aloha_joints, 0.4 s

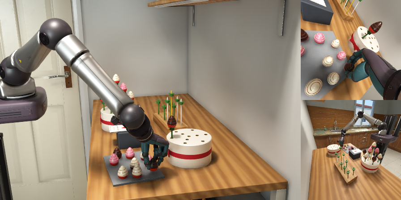R joints 56 66 15 71 33 47 -111, 523 -335 47, 0 0 -100, 79 61 0, 26, tips 15 25 124, 24 66 125, 6 67 125, -9 40 58, -21 40 53. Torso joints 780. Base. Camera 289 -1302 550, 22 94 -26, 97 -24 -3
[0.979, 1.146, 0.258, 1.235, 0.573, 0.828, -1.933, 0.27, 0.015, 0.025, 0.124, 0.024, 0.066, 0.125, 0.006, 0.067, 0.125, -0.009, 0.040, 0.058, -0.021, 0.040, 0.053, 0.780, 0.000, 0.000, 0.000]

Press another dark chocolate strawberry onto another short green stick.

[0.946, 0.917, 0.314, 1.499, 0.622, 0.721, -1.864, 0.12, 0.016, 0.041, 0.120, 0.023, 0.058, 0.123, 0.005, 0.059, 0.123, -0.010, 0.041, 0.057, -0.021, 0.041, 0.051, 0.780, 0.000, 0.000, 0.000]
